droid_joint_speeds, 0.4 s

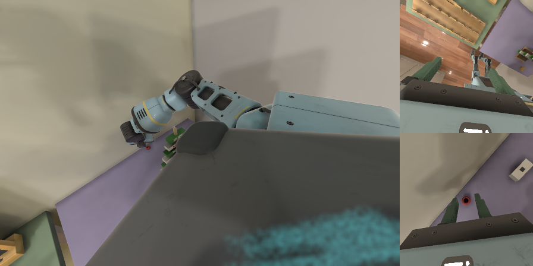R joints 106 37 -122 77 61 -62 -71, 606 -373 62, 31 -39 -86, -78 -62 0, 38. L joints 11 140 36 87 141 -107 26, 372 344 609, 0 0 -100, 0 -100 0, 110. Torso joints 462. Base. Head -63 45. Camera 115 -72 622, 32 -63 -71, -89 -46 0

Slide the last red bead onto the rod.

[-0.11, -0.08, 0.02, -0.19, 0.00, 0.08, -0.04, 0.65, 0.00, 0.00, 0.00, 0.00, 0.00, 0.00, 0.00, 0.00, 0.000, 0.000, 0.000, 0.000, 0.00, 0.00]
